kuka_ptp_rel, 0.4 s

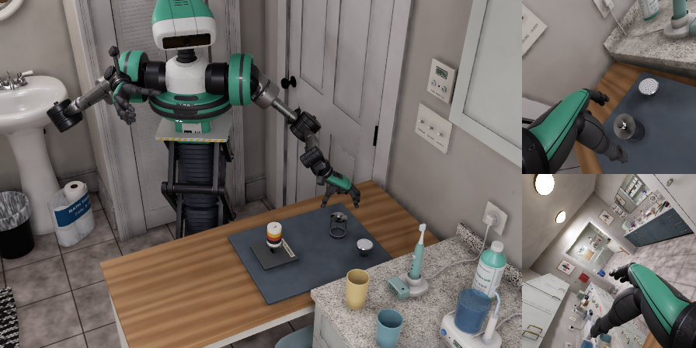R joints 76 41 -44 118 -144 58 -44, 526 -22 625, 43 90 0, 90 -43 -3, 96, tips 15 -12 123, 21 106 124, 4 106 125, -13 107 122, -28 104 102. L joints -3 49 16 104 12 -107 85, 352 572 147, -1 0 -100, 11 -99 -1, 96, tips 15 11 123, 23 -106 124, 6 -105 125, -10 -40 66, -22 -39 60. Torso joints 355. Base. Camera 1957 417 1390, -82 -6 -57, -7 100 -1

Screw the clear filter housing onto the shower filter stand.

L: PTP_REL {A1 -0.21, A2 -0.59, A3 -0.56, A4 -0.83, A5 -0.58, A6 1.22, A7 0.36}
L: GRIP(85.0)
L: SET_thumb({thumb_x 0.0, thumb_y -9.7, thumb_z 0.5})
L: SET_index({index_x 0.4, index_y 11.8, index_z 1.3})
L: SET_middle({middle_x 0.2, middle_y 9.6, middle_z 0.1})
